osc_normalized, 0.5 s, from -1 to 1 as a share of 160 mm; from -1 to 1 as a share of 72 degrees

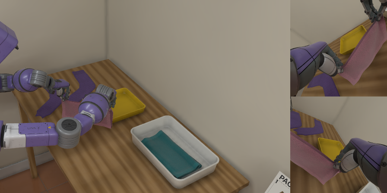R 685 -9 965, 12 15 -98, 63 75 20, 0, tips 17 38 124, 21 53 126, 3 48 124, -13 47 122. L 528 158 964, 15 11 -98, -94 -29 -17, 2, tips 15 -37 124, 22 -53 126, 8 -54 127, -12 -47 122. Base. Camera 2 -1292 2022, 48 67 -57, 83 -55 5

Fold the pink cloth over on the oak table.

[0.028, 0.023, 0.020, 0.008, -0.002, 0.022, 1.00, 0.000, 0.000, 0.000, 0.000, 0.000, 0.000, 0.000, 0.000, 0.000, 0.000, 0.000, 0.000, -0.002, 0.000, 0.019, 0.000, 0.000, 0.000, 1.00, 0.000, 0.000, 0.000, 0.000, 0.000, 0.000, 0.000, 0.000, 0.000, 0.000, 0.000, 0.000, 0.000, 0.000, 0.000]
